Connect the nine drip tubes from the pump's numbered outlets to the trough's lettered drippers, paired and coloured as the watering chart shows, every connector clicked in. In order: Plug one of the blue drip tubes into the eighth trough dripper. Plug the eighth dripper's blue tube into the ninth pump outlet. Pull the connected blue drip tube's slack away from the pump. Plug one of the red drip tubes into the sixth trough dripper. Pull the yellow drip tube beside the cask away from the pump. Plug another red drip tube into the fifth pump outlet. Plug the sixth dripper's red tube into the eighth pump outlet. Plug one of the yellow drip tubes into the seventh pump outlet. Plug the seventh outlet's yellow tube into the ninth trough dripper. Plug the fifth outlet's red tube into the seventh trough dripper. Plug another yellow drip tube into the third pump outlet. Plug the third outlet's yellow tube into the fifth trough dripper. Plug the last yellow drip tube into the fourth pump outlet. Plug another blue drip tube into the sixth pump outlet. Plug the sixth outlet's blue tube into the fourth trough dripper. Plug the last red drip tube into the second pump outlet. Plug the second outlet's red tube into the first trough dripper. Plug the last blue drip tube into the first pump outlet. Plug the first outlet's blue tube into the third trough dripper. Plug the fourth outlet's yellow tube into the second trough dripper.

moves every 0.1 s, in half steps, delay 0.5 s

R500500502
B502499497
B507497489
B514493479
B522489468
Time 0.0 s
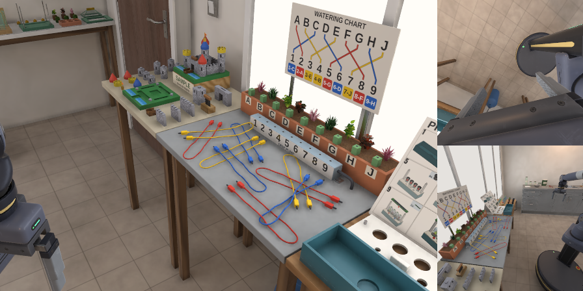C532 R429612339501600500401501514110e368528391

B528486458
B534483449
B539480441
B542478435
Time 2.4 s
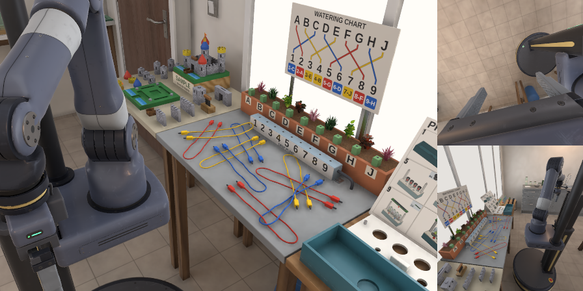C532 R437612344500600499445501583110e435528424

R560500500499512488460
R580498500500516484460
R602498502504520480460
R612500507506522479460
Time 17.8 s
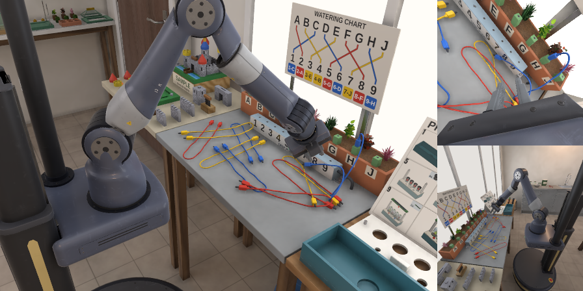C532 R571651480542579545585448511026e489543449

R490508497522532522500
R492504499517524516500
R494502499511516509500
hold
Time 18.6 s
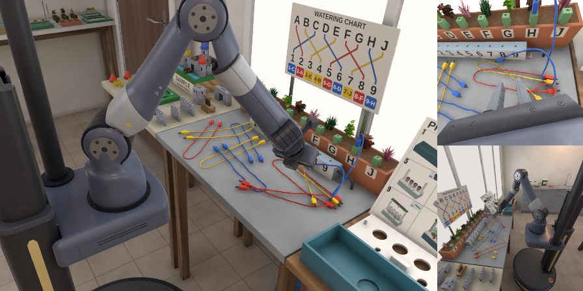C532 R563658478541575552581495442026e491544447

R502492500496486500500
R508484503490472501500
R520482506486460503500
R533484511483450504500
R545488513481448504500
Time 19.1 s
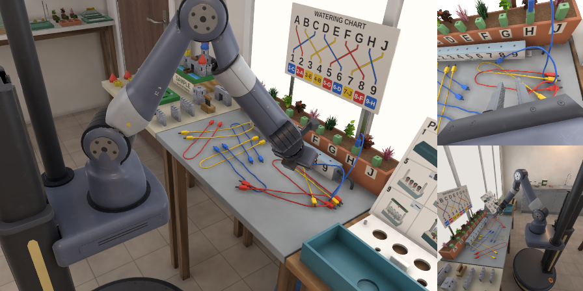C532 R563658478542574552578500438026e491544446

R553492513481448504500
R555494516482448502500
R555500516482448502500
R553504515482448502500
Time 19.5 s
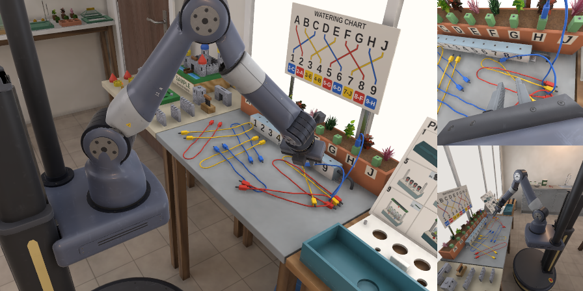C532 R566655479528579554591496458026e492545446

R553514513482450502500
R539528512486462501500
R527538509492474501500
R514530505496488500500
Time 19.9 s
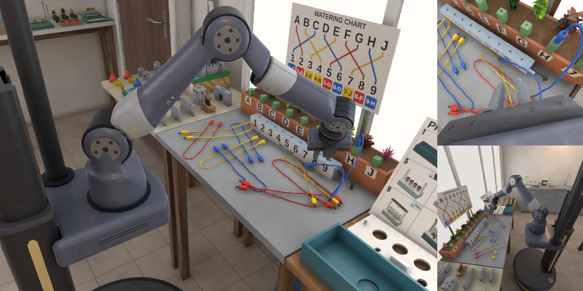C532 R578653482505587549600496497026e502555449

R502520500
R494514499
R488516497
R478510496500502500500
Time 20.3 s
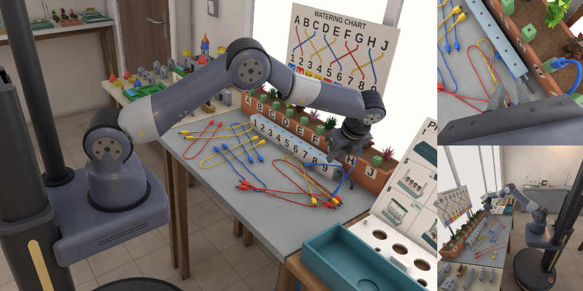C532 R588658485489592536595500531026e515573454

R469504493502504500500
R458504494502508500500
R456508496504512500500
R458514502504514500500
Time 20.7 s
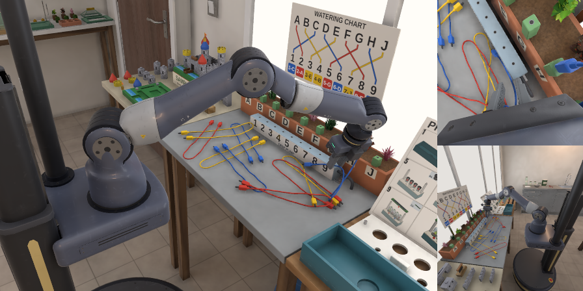C532 R588663485488593535594500534026e517579455

R459518504504514500500
R467514507504512502500
R475510508504510502500
R485506507502508500500
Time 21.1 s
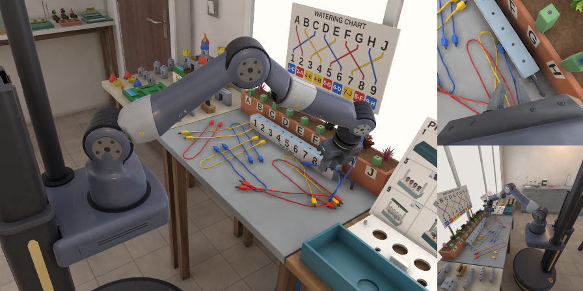C532 R581665484489592536596500530026e514572455

R492502503
R496498502500502500500
hold
hold
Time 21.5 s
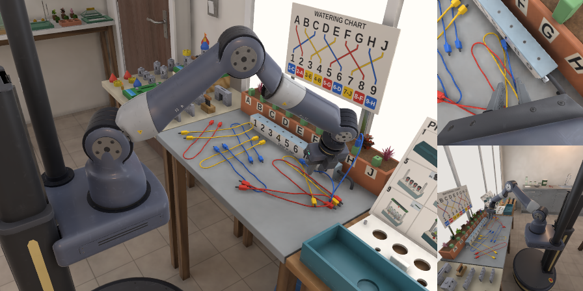C532 R574669485492591540598500520026e511566454

hold
R499502508498500500492
R498506520496500498500
R498512538494500497500
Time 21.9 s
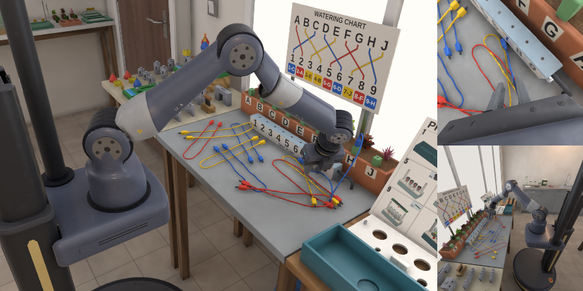C532 R573670486493591541599500517026e510565454

R499516548492500499500
R499518550492500499500
R500520542492500497500
R498516524
R497512510498500500500
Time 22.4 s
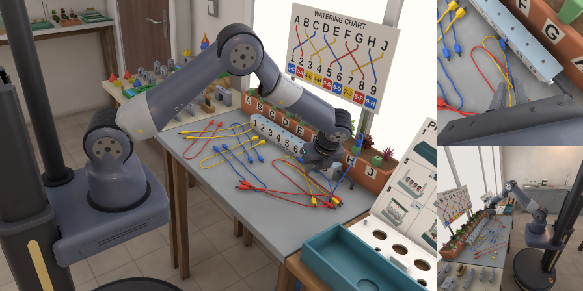C532 R573671488494592540599500517018e510565456

hold
hold
hold
R500498500500500500482
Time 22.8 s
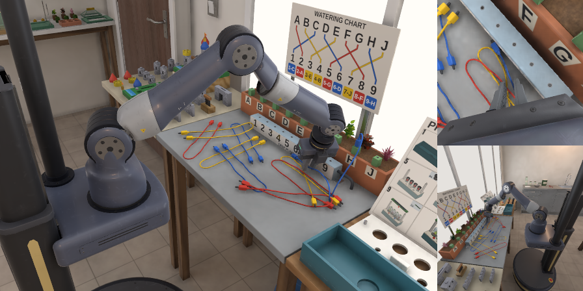C532 R573675499495594534599500517018e511568463

hold
R498500500
hold
hold
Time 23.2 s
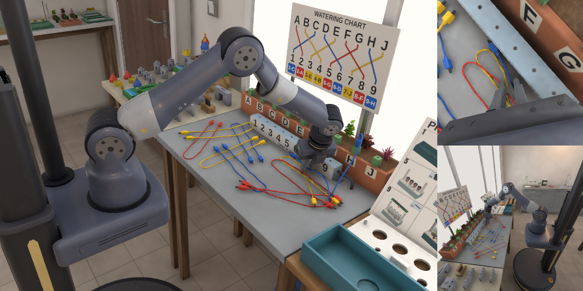C532 R573676500495594533599500517018e511570464

hold
hold
hold
R496488496502498500500
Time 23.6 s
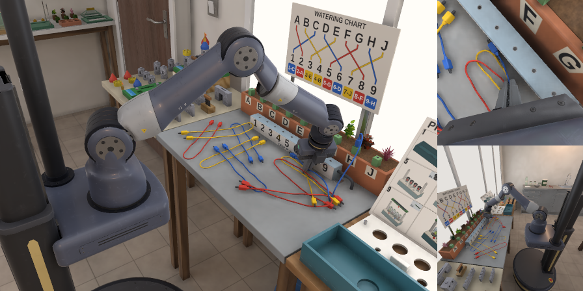C532 R573677500494594533599500517003e511570465

R493476493502492500500
R485462486500478500500
R476456479500464500500
R465476464500458500500
R458504454500458500500
R469528465500462500500
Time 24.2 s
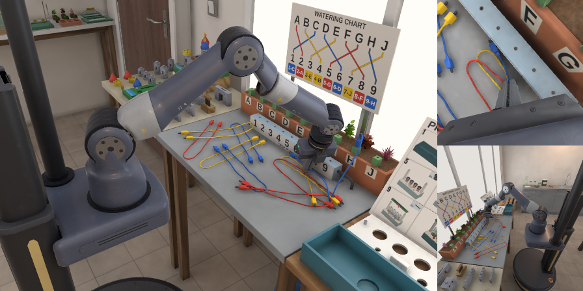C532 R572675500494594534598500518003e511569464

R483536484500468500500
R494528495500480500500
R498514498500492500524
R498506500
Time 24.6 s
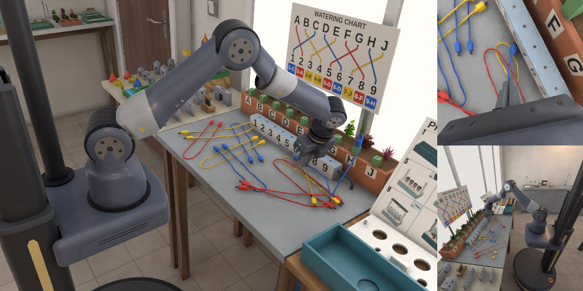C532 R567669494486594531590499544003e508565462

hold
R498498500500500500500
hold
hold
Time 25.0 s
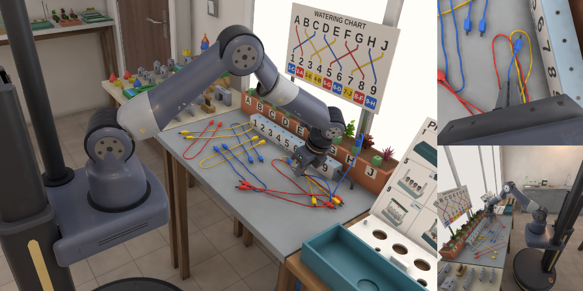C532 R564676491480594528580499561003e511568461

hold
hold
R499492506506506503500
R499486514513514507497
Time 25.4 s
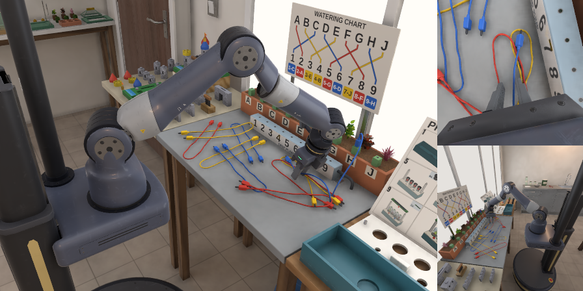C532 R564676491479594527579500561027e511568461

R497488530521522512500
R495492546527526515500
R495498552525524515500
R493500546521520512500
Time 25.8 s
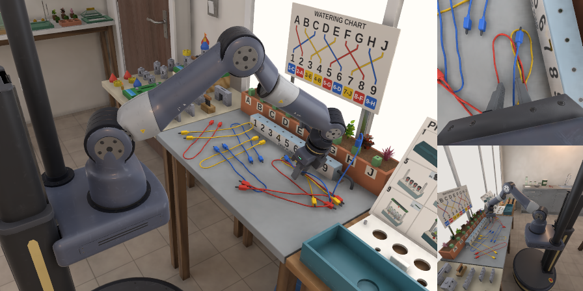C532 R564676491479594528580500560027e511568461

R495500532515516508500
R496502516510510503500
R497502506506504503500
hold
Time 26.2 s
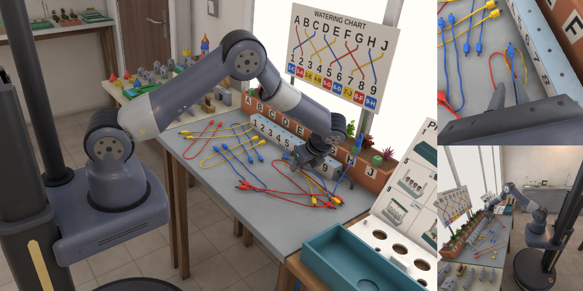C532 R563674497477587544588499548024e512570460

hold
hold
R497494508494496495500
R494494520487492493500
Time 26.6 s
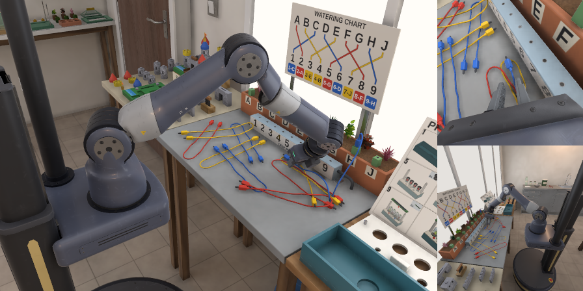C532 R563675505478579557593500537024e513572460

R488496537481490490500
R487502547479488490500
R488504543483490492500
R491506529490494495500
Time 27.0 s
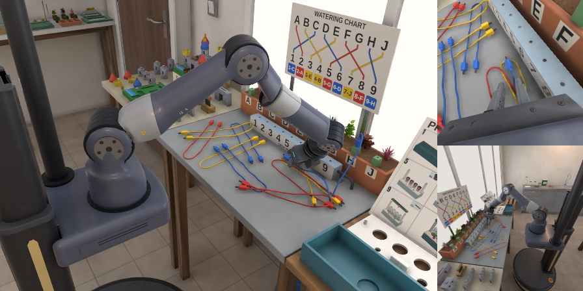C532 R563675505477579557593500537024e514573460

R492506515
R497506506
hold
R498502500
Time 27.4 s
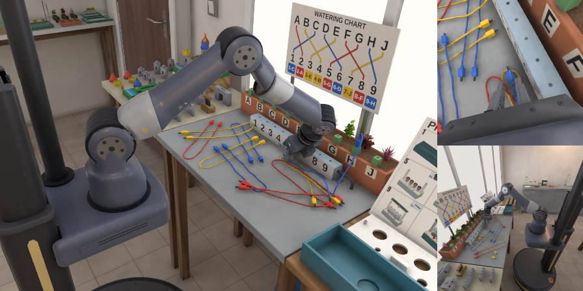C532 R560675514479588543589499545024e511570468

hold
R498500500500500500477
hold
hold
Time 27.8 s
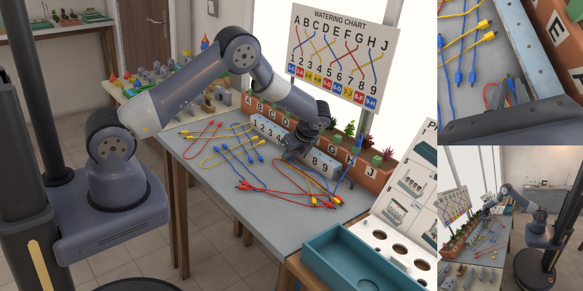C532 R560676517480589540589499546024e510571471

R498498498
hold
hold
R496492498
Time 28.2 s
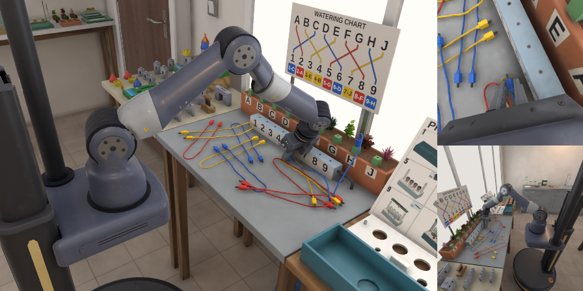C532 R560677517479589540589499546018e510571471

R494484495502498498500
R493474493515486489500
R491466491528472479500
R489458487533468469500
R491454485534468465500
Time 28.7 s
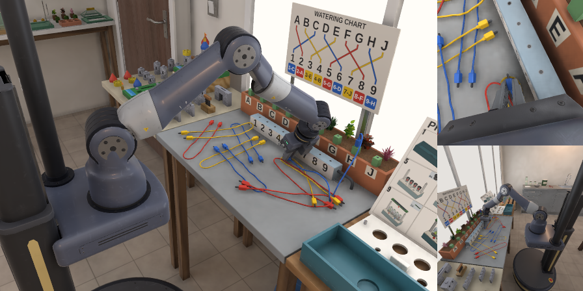C532 R560677517479589540589499546012e510571471

R496452481532468461500
R500456480528472459500
R506458477527474454500
R515460473525476452500
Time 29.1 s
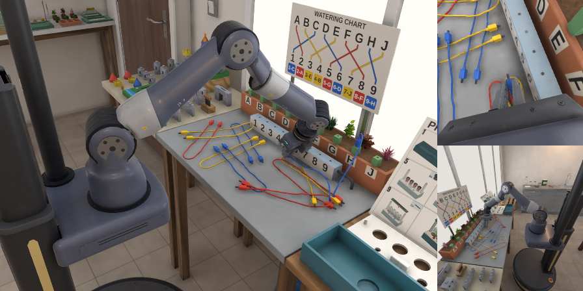C532 R558672516482586548582487555012e508566468

R523466472519478450500
R527472473515480447500
R531474473512482443500
R533478473508486442500
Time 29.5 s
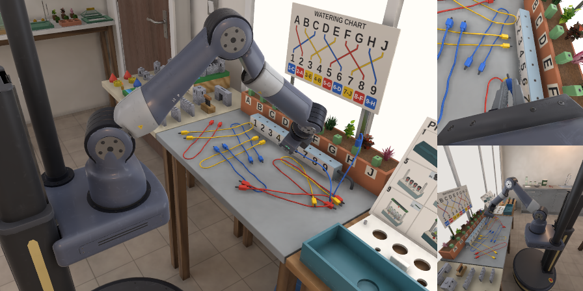C532 R558662512493576564559452564012e503558461

R535482473502488442500
R537484474498490441500
R539486474494492441500
R541488476488494442500
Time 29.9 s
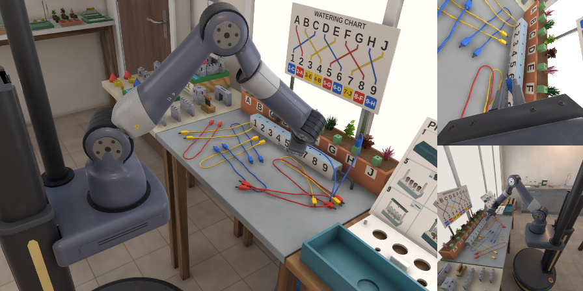C532 R562655506508565575524426562012e501554454

R542492478483496444500
R542492482478498443500
R539498488473500447500
R537502496467500450500
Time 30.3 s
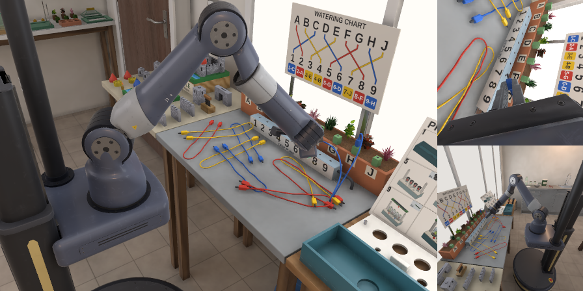C532 R570651500527556578484422561012e501553450

R530506501462500454500
R524508504460500458500
R516508504465500466500
R510506505470500477500
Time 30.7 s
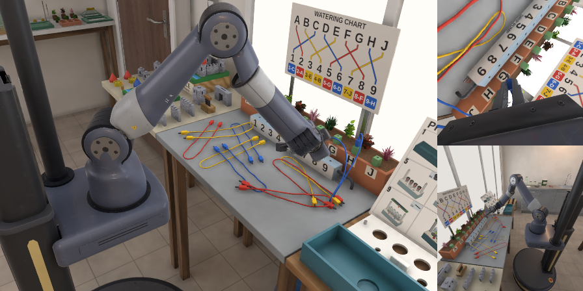C532 R580649496547549574453444568012e501553449

R506502505483500488500
R504500502
R502498500500500498500
hold
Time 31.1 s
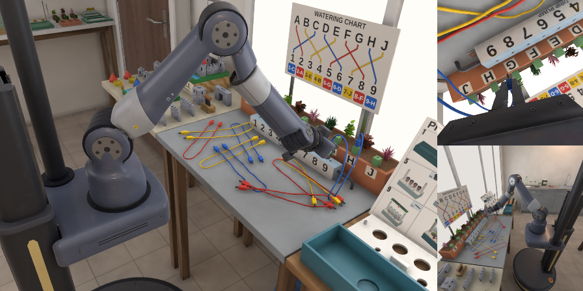C532 R587650496564547561439483578012e501554454

R498498500
hold
R498500498
R498508498
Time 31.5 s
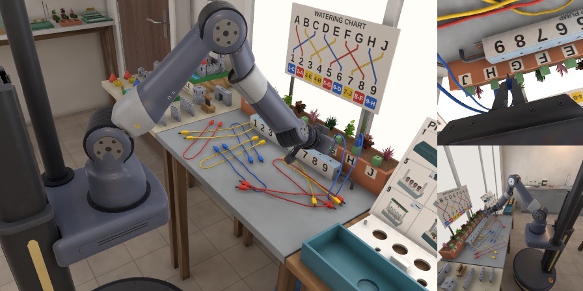C532 R589651497569548554438500579012e501554457

R498516500
R498524500
R498528500
R498526498
R498522500
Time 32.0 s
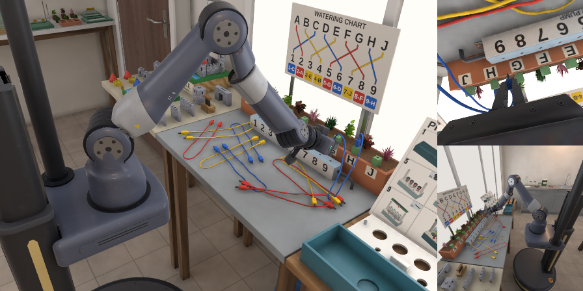C532 R589651496569548554438500579012e501554457

R498518500
R498514500
R498514498
R498518498
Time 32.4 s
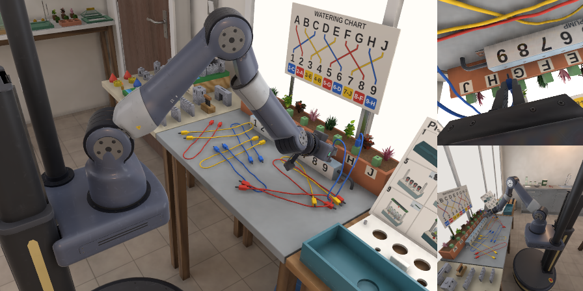C532 R589657497569548554438500579012e504557457

R498528498498500502500
R498536498
R500538498
hold
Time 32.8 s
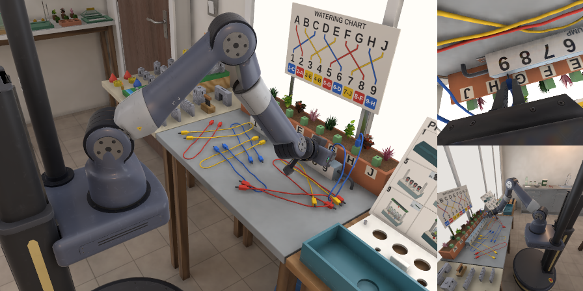C532 R589661497570547554438500579012e506560458

hold
R500518500
R498502500
R498494498
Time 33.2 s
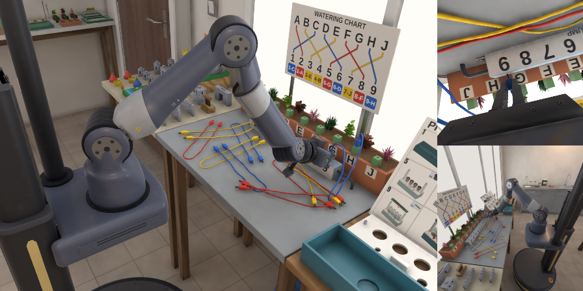C532 R589661497571543556438500578012e507562457

R496492498496500504500
R498492498498500502500
hold
R498502500
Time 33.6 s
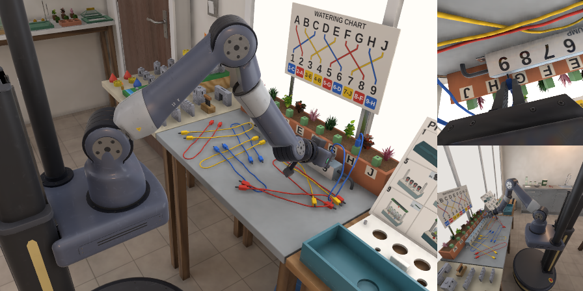C532 R589661497570545555438500578012e507561457

R498510500
R498516500
R498520498
R498530498
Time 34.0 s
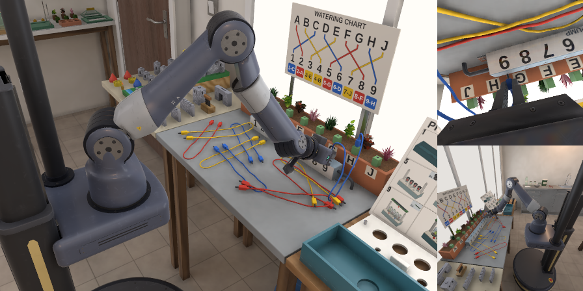C532 R589660496569549554438501579012e505559457

R498538500
hold
R500540500
hold
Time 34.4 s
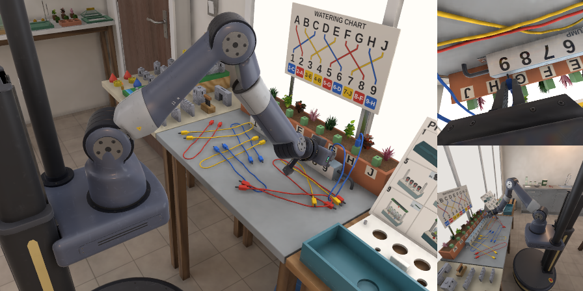C532 R588661496570547554438501579012e506560458

hold
R498520500
R500502500
R502496502
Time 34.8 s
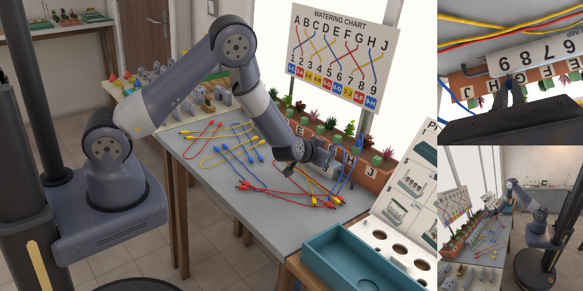C532 R588661496571544555438501578012e507561457

R506492505
hold
hold
R498502500
R498510500
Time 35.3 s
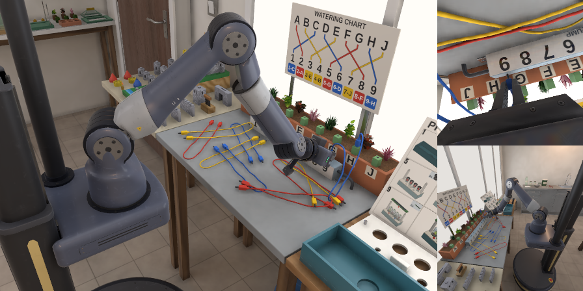C532 R589661496569548554438501579012e506560457

R500514500
R498518498
R496524498
R496528498
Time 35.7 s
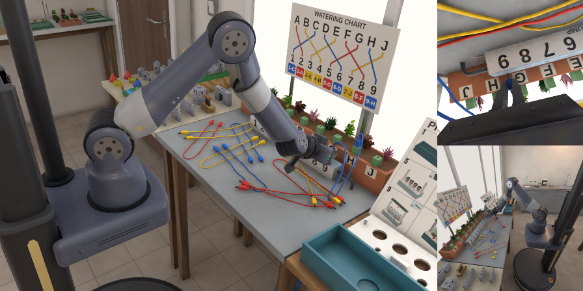C532 R589660497569549554438501579012e505559458

R496526500
hold
hold
R496510500
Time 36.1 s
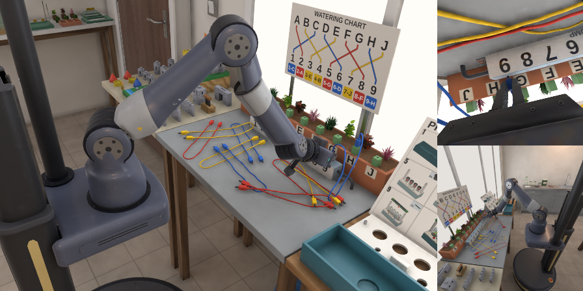C532 R590662497570547554438501579012e507561458

R496504498497500506514
R496502498
hold
hold
hold
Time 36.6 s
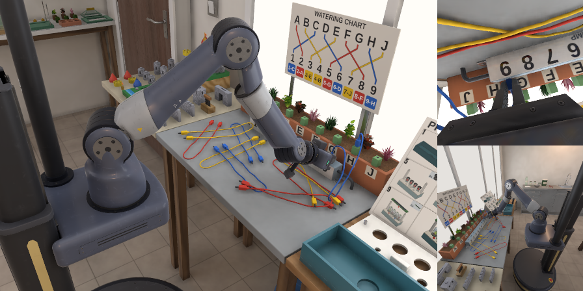C532 R590663497570546554438501579012e508563458

hold
R496496498
R490494495
R485490488
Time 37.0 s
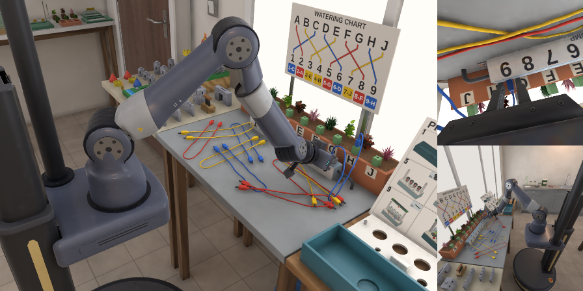C532 R589664497569548554438500579026e507562458

R483486484498498500500
R480484482492494501500
R476484479484486502500
R474484479473476505500
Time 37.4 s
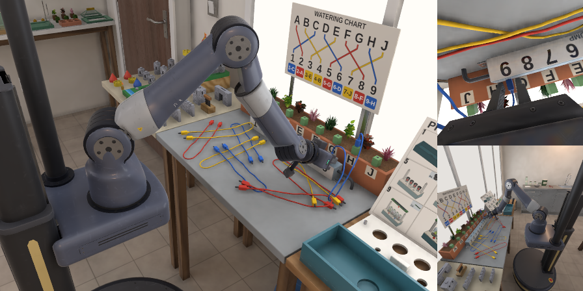C532 R589663497569549554438500579026e507562458

R476486479463468508488
R478488478459464508500
R481490474459464508500
R483496472459464508500
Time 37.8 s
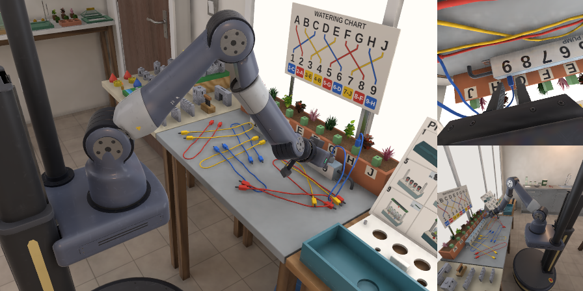C532 R585661493567552554436503576026e505558456

R485502468455462508500
R491508467455462508500
R499514468455462510500
R503522470453462509500
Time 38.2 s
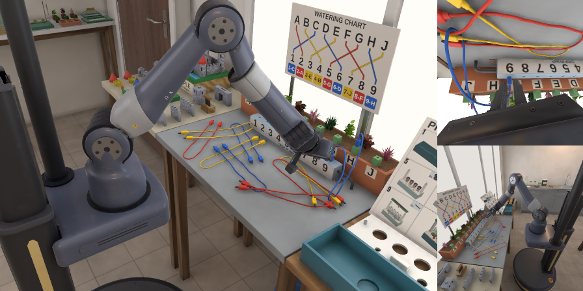C532 R580658489551569552419518556014e499552453

R507524473453462507500
R508524477455462508500
R508522481455462508500
R506520484455462508500
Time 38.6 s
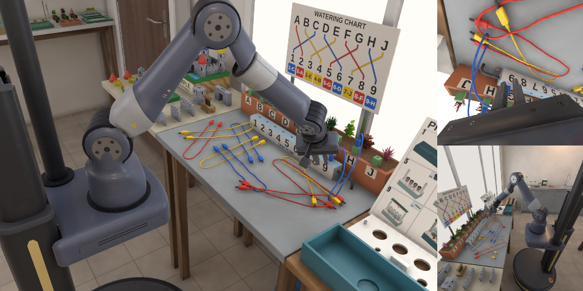C532 R578659482534586538407526524014e497550453

R503516490455462508500
R501514494457464508500
R500510496463470506500
R500506498473478505500
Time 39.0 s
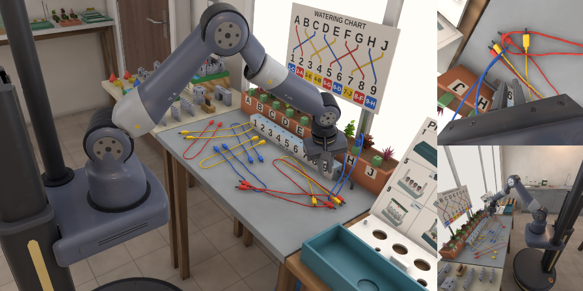C532 R580664477521597514403522487014e502555456

R498504498484486502500
R498500498490492501500
hold
hold
